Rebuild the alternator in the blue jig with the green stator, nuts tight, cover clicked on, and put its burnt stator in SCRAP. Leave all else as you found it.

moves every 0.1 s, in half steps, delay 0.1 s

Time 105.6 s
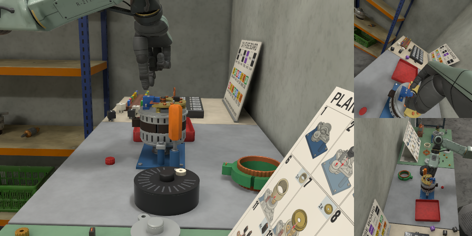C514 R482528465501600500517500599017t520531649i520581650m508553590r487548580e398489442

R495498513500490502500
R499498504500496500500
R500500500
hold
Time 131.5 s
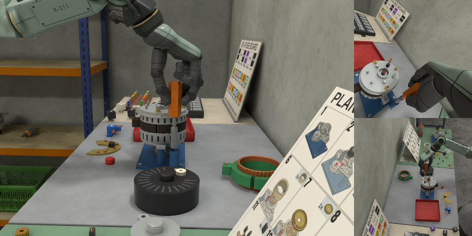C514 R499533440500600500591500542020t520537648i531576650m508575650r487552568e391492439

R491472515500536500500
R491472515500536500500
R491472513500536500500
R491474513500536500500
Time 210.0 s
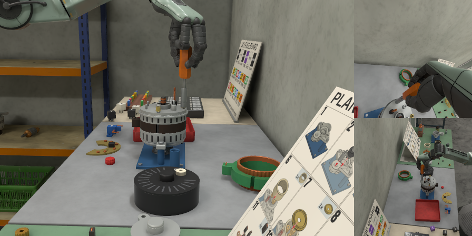C514 R506515466500600500578500438022t520535648i531576650m508576650r487548578e401486460

R500500500500428500500m499492497r500500497
R500500500500428498500i499490497m500492497r500500497
R500500498502428498500r500500497
R500500498502430500500r500501497
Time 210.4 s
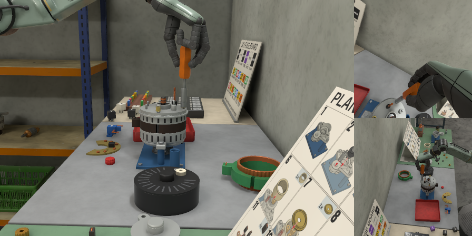C514 R505515467500600499599500488020t520537648i531576650m508575649r487548574e396490453

R500500498500430500500
R502500500500428500500t501517495r500501497
R502500500502428500500
R500500500502426500500r500501498
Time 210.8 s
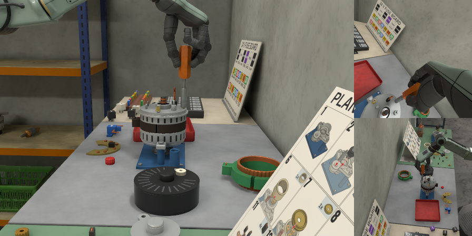C514 R506515466500600499592500540020t519536648i531576650m508575649r487550570e399488448

R500500498502422500500
R500500498500418502500t501508498i499495499m500496499
R500500500500416502500t501500500i500500501m500499500r500499501
R500500500502416500500t500499500i500501500m500501500
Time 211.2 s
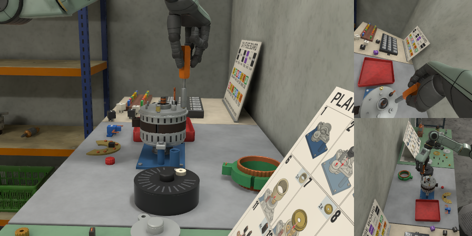C514 R505515466500600499554500584021t519536648i531576650m508575650r487550568e411482443

R500500498502418500500
R500500498500434502500t499500500i500501500m500501500
R500500500500466502500t500499500i500501500m500502500
R500500502500506502500t500495500i500505500m500506500
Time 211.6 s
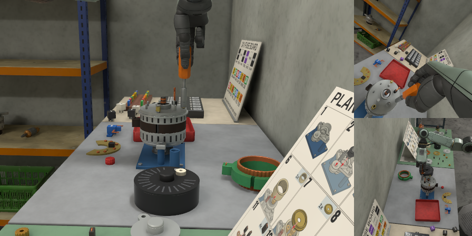C514 R506515466500600500499500600024t520534649i532578650m508577650r487549569e426470442

R500500500500546500500i499506500m500507500r500499505
R498498500500572500500i499504500m500504500r500499507
R496498499500582500500r500499507
R498500500500582498500r500500505
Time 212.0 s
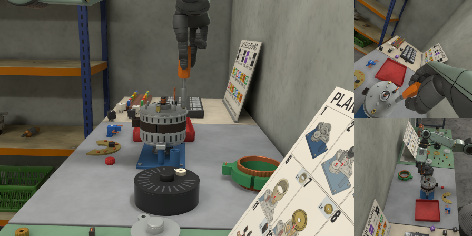C514 R506515466499600500526500597035t519530649i531583650m508583650r487548574e419476442

R500502502500582498500r500500503
R502500502500578500500r500500502
R500500502500576500500
R500500500498574500500
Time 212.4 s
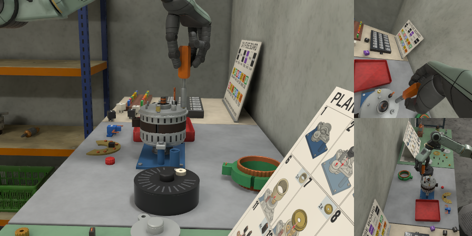C514 R506515466499600500577500563035t519529649i531583650m508583650r487548579e404486445

R500500500498570498500
R502500502498568498500
R500500502498570500500
R500498500498570500500
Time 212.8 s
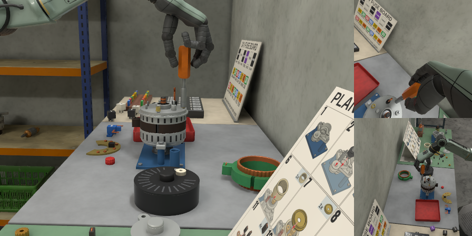C514 R505515466500600501599500514035t519529649i531583650m508583650r487548579e397490450

R500500500498570500500
R500502502500570502500
R502500502500572502500t500501500i500498500m500499500
R502500500498574502500t500505500i500494500m500495500
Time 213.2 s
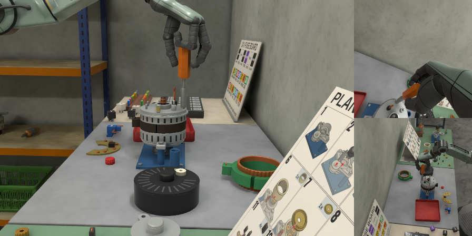C514 R505515466500600501592500461035t519529649i531583650m508583650r487548579e397489456

R502500500498576502500t500508500m500492500
R500500502498554502500t500505500i500494500m500495500
Rt500504500i500494500m500495500
R498500500498478502500t500501499i500498499m500499499
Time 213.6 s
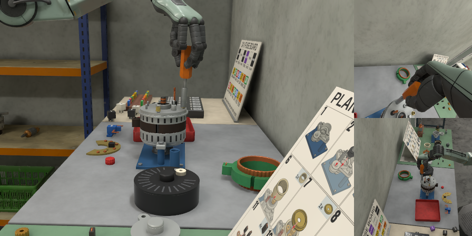C514 R506515466500600501562500421023t519535649i531578650m508577650r487548579e405484462

R498500500500442500500t501509497i499496498m500497498r500501498
R498502498500426500500t502516495i499494497m500495497r500500496
R500500498500426500500t502517495i499492498m500494498
R500498500500426500500i499491498r500500497
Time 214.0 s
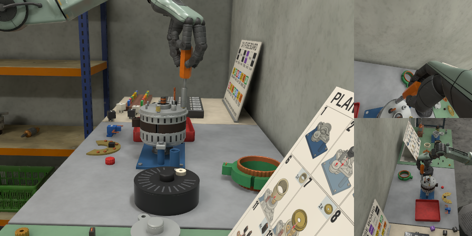C514 R505515466500600500584500446019t519537648i531577650m508574648r487549577e400487458

R500498500500428500500r500500497
R500500500502430500500i498490497m500494498r500500497
R500500500502430498500r500500497
R500500498502430498500r500501497
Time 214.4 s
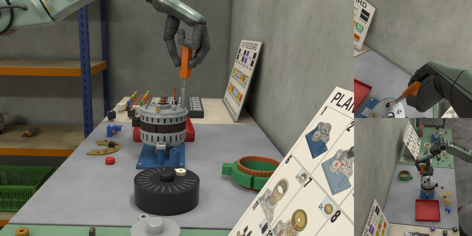C514 R506515466500600499600500497018t520538648i531577650m508573649r487548573e396490452

R500498498502428500500
R500498500500426500500r500501497
R502500500500426500500
R502500498502424502500
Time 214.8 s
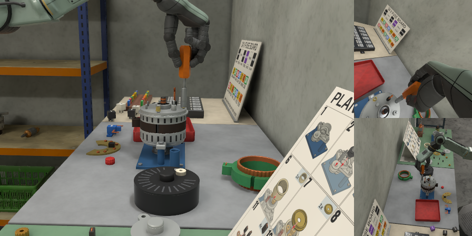C514 R505515466500600499587500549018t520537648i531576650m508573649r487549570e401488447

R500500498502420502500r499502499
R500500498500418500500
R500498498500418500500t501510498i499494499m500496499r500501500
R500498500500418502500t500502500i500499500m500499500r501499500
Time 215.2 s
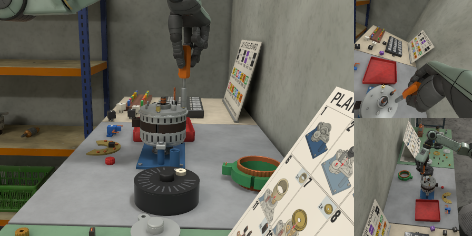C514 R506515466501600499545500589018t520537648i531576650m508573649r486551568e413480443

R500500500502426502500t500500499i500501500m500501500r501498501
R500500500502456502500t500500499
R500498500500486500500t500500499i500501500m500501500
Rt500499500i500501500m500502500
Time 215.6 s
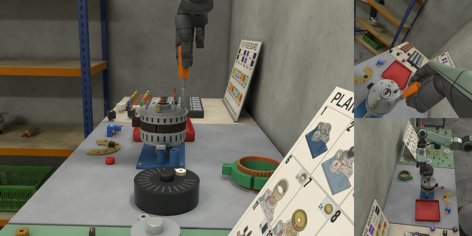C514 R506515466500600501496499600021t520535648i531578650m508574649r487550569e427469442

Rt500497500i500504500m500505500
Rt500495501i500506500m500508501r500499504
Ri500504500r500499507
Ri500501500r500499507
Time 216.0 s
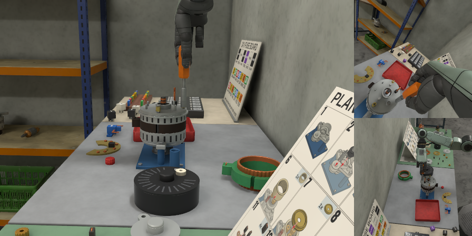C514 R505515466500600500496500600029t519533648i531582650m508579649r487549570e427469442

Rr500500506
R500500500500520500500t500499500
R500500500500550500500r500500503
R498500500500570500500
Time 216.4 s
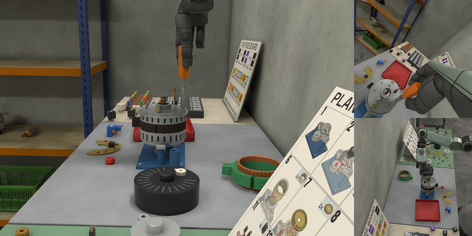C514 R506515466500600500502500600034t519530649i531583650m508582650r487548578e425470442

R498500500500578500500
R498500500500578500500
R500500502500578500500
R500502502500578500500
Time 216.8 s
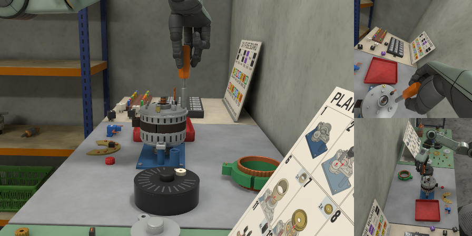C514 R506515466500600500555500584034t519530649i531583650m508582650r487548580e411482443

R500500502498574498500
R500500502498570498500
R500500500500570500500
R500500500500568500500
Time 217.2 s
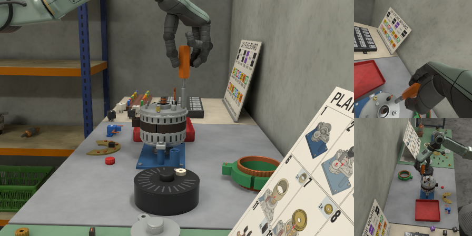C514 R506515466500600500592500540034t519530649i531583650m508582650r487548580e400488448

R500502502498568500500
R500502502498568500500
R500500502498570500500
R500500500498572502500
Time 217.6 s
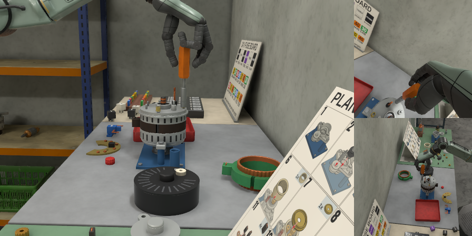C514 R506515466500600501599500489034t519530649i531583650m508582650r487548580e396490453

R502502500498572502500t500504500i500496500m500496500
R502502500498576502500t500507500i500492500m500493500
R500500502498560502500i500495500m500495500
R500498502498528502500t500504500i500494500m500495500
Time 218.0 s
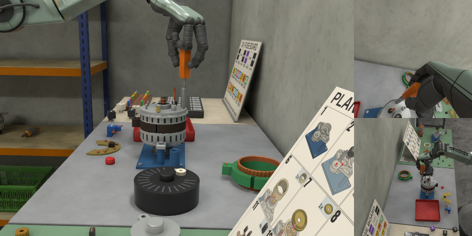C514 R506515466501600501578500438027t519533649i531579650m508579650r487548580e401487459

R500500500500488502500t501500500i500498500m500499500
R498500500500448502500t501507498i499495498m500497499r500500498
R498500498500428500500t502514496i498493498m499495498r500500496
R500500498500424500500t501518495i498491497m499494497
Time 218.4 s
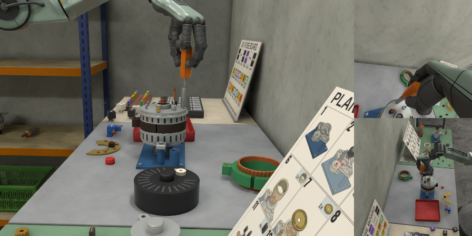C514 R506515466500600500581500442022t520535649i531576650m508575650r487548579e400487459

R500500500500426500500t501516495r500500496
R500500502502430500500t501516496i499489497m500494498r500500497
R500500500502430498500r500500497
R500500498500430498500i499489497r500500497
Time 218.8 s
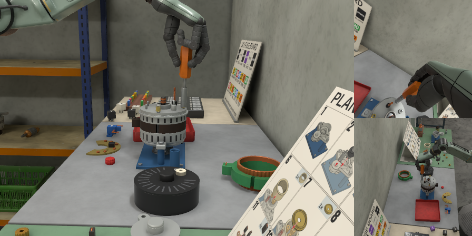C514 R505515466499600500600501493019t520537648i531577650m508573649r487548574e396490453

R500500498500430500500
R500500500502428500500t501516495r500501497
R502500500502428500500
R502500500500426500500
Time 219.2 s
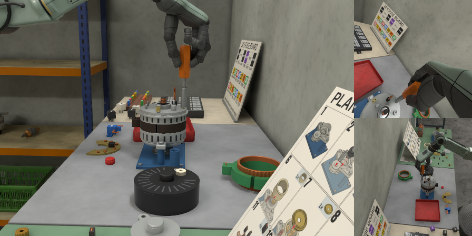C514 R505515466500600500589500545019t520537648i531576650m508573649r487549571e400488447

R500500500500422502500t501515496m500495498r499501498
R500500500502420502500t500507498i499495499m500498499r500500499
R500500498502420502500t500499500i500501500m499500500r500500501
R500500498500420500500m500501500
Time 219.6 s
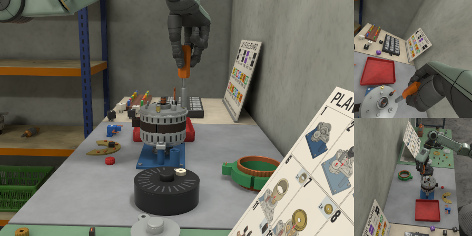C514 R506515466500600500550500586019t520537648i531576650m508573649r487550568e412481443

R500500500500420500500i500501500
R500500502500440502500t500500499i500501500m500502500
R500498502502472502500t500499500i500502500m500502500
R498500500500514502500t500495500i500505500m500507500r500499501
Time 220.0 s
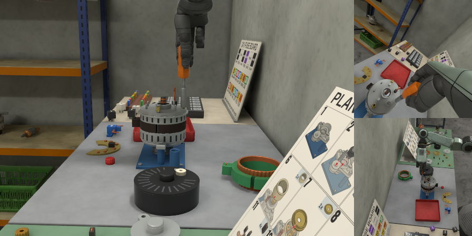C514 R506515466501600500498500600022t520535648i531578650m508574649r487550570e426469442

R498500500500552500500t500494501i500505500m500507501r500499505
R498498500500572500500i500503500r500499507
R498498500500578500500t500498500m500503500r500500507
R500500500500580500500
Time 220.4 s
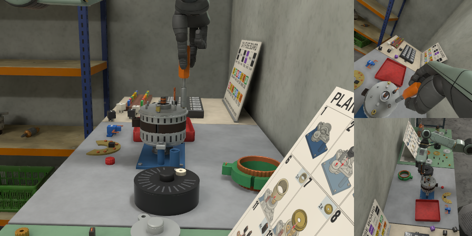C514 R506515466500600500527500596034t519530649i531583650m508581650r487548575e419476442

R500502502500580498500r500500502
R500500502500578498500r500500501
R500500500498574500500r500500501
R500500500498570500500
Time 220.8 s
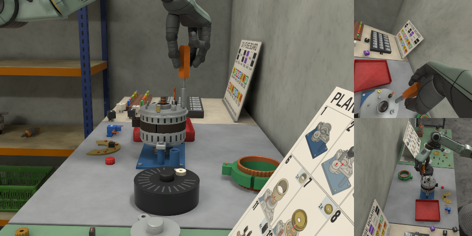C514 R506515466500600501577500563035t519529649i531583650m508583649r487548579e404486445

R500500502498570498500
R500502502498568500500
R500502502500568500500
R502500500498568500500
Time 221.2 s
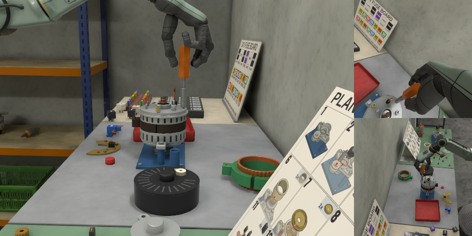C514 R505515466500600500599500515035t519529649i531583650m508583649r487548579e397489450

R500500500498570500500
R500500502498572500500i499498499
R502500502498574502500t500503500i499495499m500497500
R502500500500576502500t500507500i500493500m500494500
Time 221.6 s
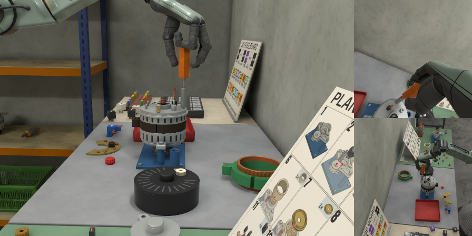C514 R505515466501600501593500462035t519529649i531583650m508583649r487548579e397489456

R500500500498558502500t500510500i500492500m500491500
R500500500498528502500t500502500i500501500m501500500
R500500502500488502500t501507498i499498499m500499499r500500498
R498502500500448502500t502513496i499494498m500497498r500500496
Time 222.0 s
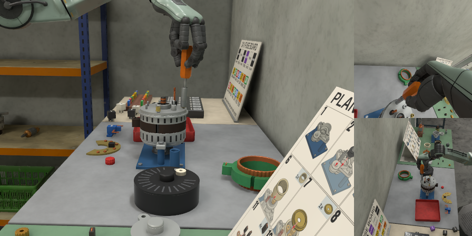C514 R506515466501600500570500428023t519535649i531578650m508576650r487548579e403485461

R498500498500428500500t502515496i499491498m500494498
R500500500500426500500t502514496i499489497m500493498r500500496
R500500500500426500500r500500497
R500500500500428498500t501515496i498489497r500500497
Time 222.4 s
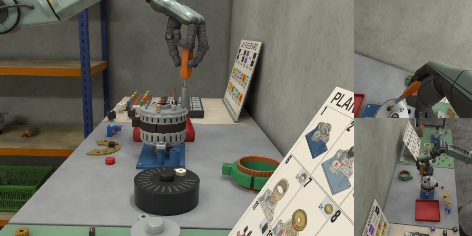C514 R505515466499600500594500467020t520537648i531578650m508576649r487549575e397489456

R500500500502430498500r500501497
R500500500502430500500r500501497
R500500498500430500500
R502500498500430500500r500501497
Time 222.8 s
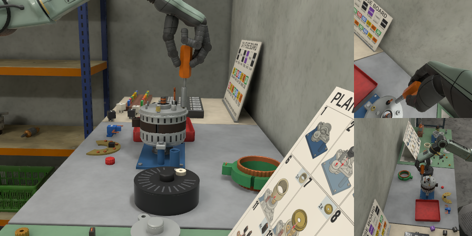C514 R505515466500600500598500520020t520537648i530578650m508575649r487549571e397489450

R502500500502428500500
R500500500502424500500
R500500500500422500500r499502499
R500500500500422500500
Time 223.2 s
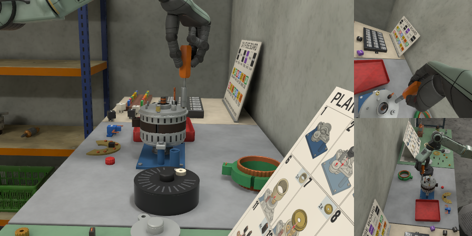C514 R505515466500600500573500568020t520537648i530578650m508575649r487550568e405485445

R500500498502420502500t500514496
R502500500502420502500t500507498i500495499m500498499r500499500
R502500500500420502500t501500500i500501500m500501500
R500500500500440500500t500499500r501499500
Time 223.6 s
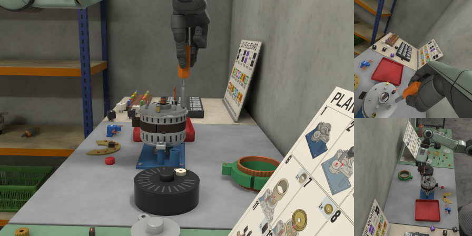C514 R506515466500600500522500597020t520537648i530578650m508575649r486552567e420475442

R498500500500474500500m500501500
Rt500499500i500501500m500501500
Rt500499500i500502500m500502500
Rt500496500i500505500m500505500
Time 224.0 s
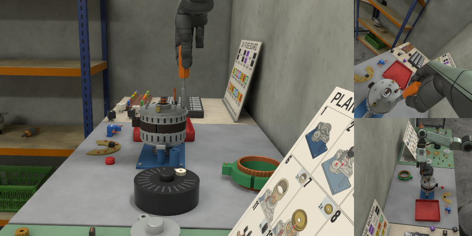C514 R505515466500600500496500600024t520535648i530579650m508576649r487551567e427469442

R502500500i500504500m500504500
Ri500501500m500503501r500499504
Rt500498500m500502501r500499506
R500498500500506500500m500502501r500499506
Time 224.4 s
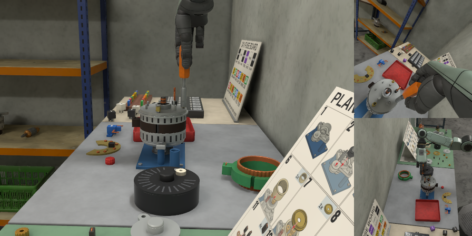C514 R506515466500600500496500600032t520531648i530584650m508581649r487551568e427469442

R500500500500534500500t499499500r500499507
R500500500500562500500r500499506
R498500502500576500500
R498500500500580500500t500499500
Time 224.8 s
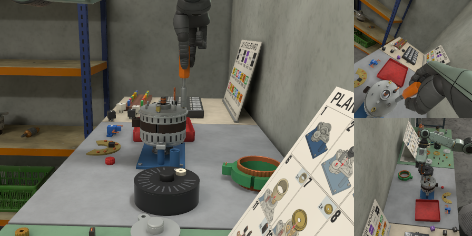C514 R506515466500600500520500598033t519530648i530583650m508582650r487549578e421475442

R498502500500580498500r500500501
R500500502500578498500
R500500502500576500500
R500500500500574500500
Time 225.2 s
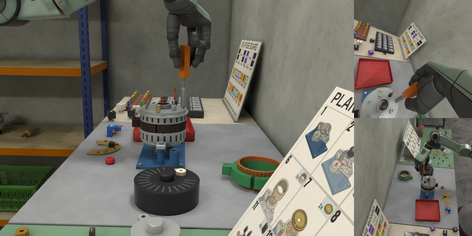C514 R506515466500600500573500569034t519529648i530583650m508582650r487549579e406485445

R500502502498570500500
R498502502498568500500
R500500500498568500500
R500500500498570500500
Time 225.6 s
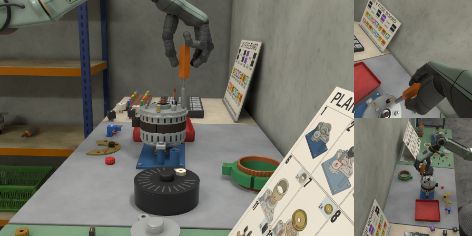C514 R505515466500600501598500521034t519529648i530583650m508582650r487549580e397489449

R500500502498570500500
R500502502498570500500
R502502502498572502500
R502500502500576502500
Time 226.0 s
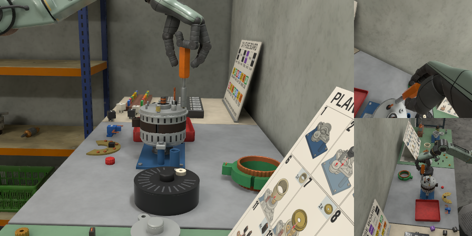C514 R505515466500600501595500468034t519529648i530583650m508582650r487549580e397489455

R500500502500578502500t500501500i500499500m500498500
R500500500498578502500t500505500i500495500m500495500
R500500500498572502500t500508500i500492500m500495500
R500500502498546502500t500509500i500496500m500495500
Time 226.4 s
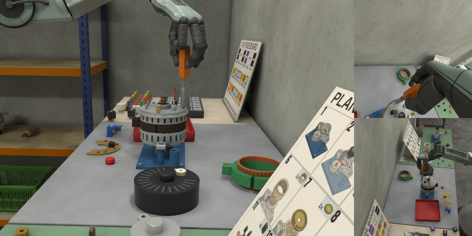C514 R506515466501600501561500421031t519531648i530581650m508580650r487549580e405484462

R500500502498510502500t500503500m500495500
R500500500500468502500t501500500i500498500m500499500
R498502498500436502500t501509497i499493498m500495497r500500498
R498500498500424500500t502520494i499489497m500492496r500500496
